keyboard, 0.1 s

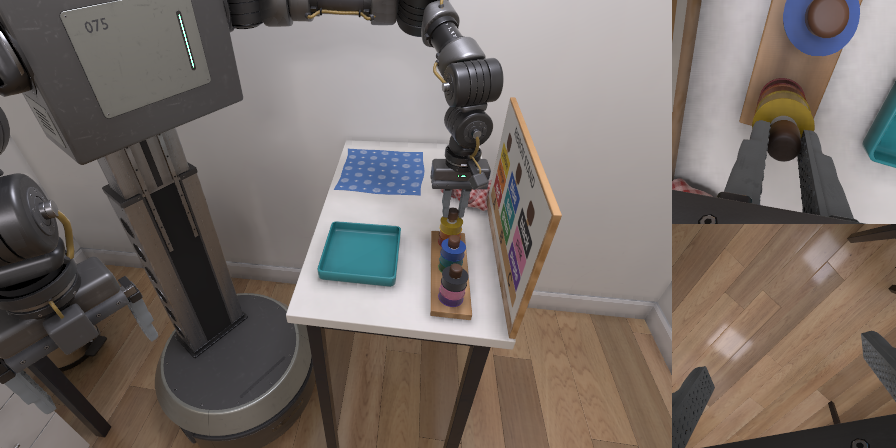R -298 403 258, 0 100 0, 68 0 73, 110. L 229 556 707, 0 100 0, -99 0 10, 23. Base. Camera 1451, -4 63 77, 100 6 0

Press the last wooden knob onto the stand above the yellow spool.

L> f1 x23
